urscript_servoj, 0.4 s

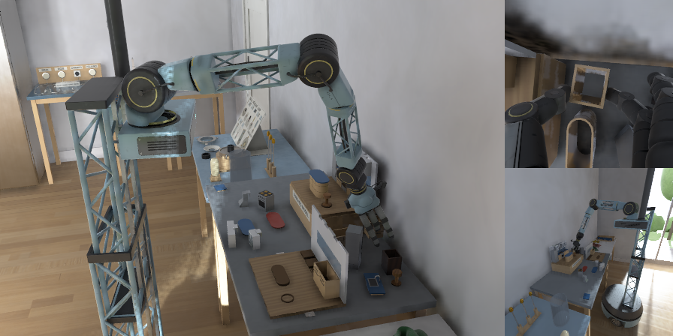R joints 13 77 24 93 -151 10 -141, 800 130 111, 37 25 -90, 21 -96 -18, 47, tips 0 -36 176, 30 96 176, 0 34 178, -30 100 175. Torso joints 894. Base. Camera 301 -1463 1046, 3 92 -40, 100 -5 -3
servoj([0.2263, 1.3432, 0.4134, 1.6272, -2.6315, 0.1696, -2.4648])
rq_move(177)
set_thumb([0.000, -0.036, 0.176])
set_index([0.030, 0.096, 0.176])
set_middle([0.000, 0.034, 0.178])
set_ring([-0.030, 0.100, 0.175])
set_torso([0.894])
set_base([0.000, 0.000, 0.0000])

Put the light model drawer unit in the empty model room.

servoj([0.2175, 1.1866, 0.3999, 1.7424, -2.5833, 0.1456, -2.4323])
rq_move(202)
set_thumb([0.000, -0.027, 0.174])
set_index([0.030, 0.095, 0.177])
set_middle([0.000, 0.018, 0.174])
set_base([0.000, 0.000, -0.0003])
